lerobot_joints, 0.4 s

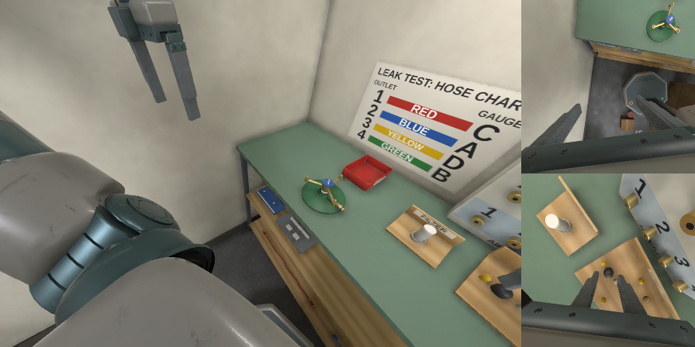R joints 91 56 -84 114 -86 97 -150, 542 -309 67, 0 0 -100, 48 -88 0, 45. L joints 27 125 4 123 136 -98 29, 289 448 327, 0 0 -100, 0 -100 0, 128. Torso joints 581. Base. Camera 116 53 489, 55 46 -70, 64 -77 0
{"right_j1.pos": 91.4, "right_j2.pos": 55.9, "right_j3.pos": -83.6, "right_j4.pos": 113.9, "right_j5.pos": -86.2, "right_j6.pos": 96.7, "right_j7.pos": -150.3, "right_grip.pos": 35, "left_j1.pos": 26.7, "left_j2.pos": 125.4, "left_j3.pos": 4.4, "left_j4.pos": 122.6, "left_j5.pos": 135.7, "left_j6.pos": -98.4, "left_j7.pos": 28.8, "left_grip.pos": 100, "t1.pos": 580.6, "forward.pos": 0.0, "left.pos": 0.0, "turn_left.pos": 0.0}

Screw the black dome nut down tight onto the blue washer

{"right_j1.pos": 88.4, "right_j2.pos": 56.1, "right_j3.pos": -84.6, "right_j4.pos": 114.2, "right_j5.pos": -89.2, "right_j6.pos": 94.1, "right_j7.pos": -150.5, "right_grip.pos": 35, "left_j1.pos": 26.7, "left_j2.pos": 125.4, "left_j3.pos": 4.4, "left_j4.pos": 122.6, "left_j5.pos": 135.7, "left_j6.pos": -98.4, "left_j7.pos": 28.8, "left_grip.pos": 100, "t1.pos": 580.6, "forward.pos": 0.0, "left.pos": 0.0, "turn_left.pos": 0.0}
